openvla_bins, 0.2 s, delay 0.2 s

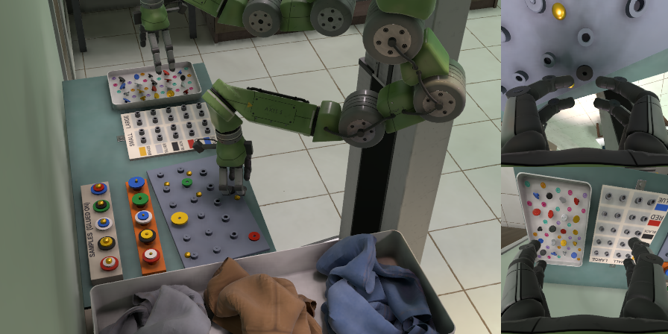R -252 -303 1918, 0 76 65, 38 60 -70, 126, tips 18 -74 147, 18 74 147, -18 74 147, -18 -74 147. L -29 46 1721, 12 77 63, 17 -64 75, 28, tips 18 22 131, 18 -22 131, -18 -22 131, -18 22 131. Base. Camera 1174, 0 -76 -65

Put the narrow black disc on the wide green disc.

128 128 128 128 128 128 255 128 128 128 128 128 128 128 128 128 128 128 128 128 131 131 128 128 128 56 128 128 128 128 128 128 128 128 128 128 128 128 128 128 128
